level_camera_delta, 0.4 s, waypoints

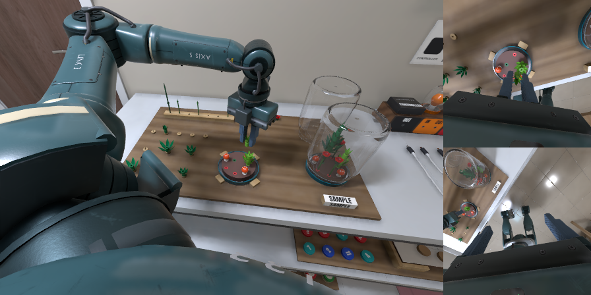R 334 22 116, 0 100 0, 68 0 -73, 110. L 71 345 388, 0 100 1, 78 0 -63, 18. Base. Head 47 44. Camera 1295, 0 70 72, 100 0 0

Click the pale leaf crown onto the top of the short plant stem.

R500500500 L508506492500500500496 B500500500
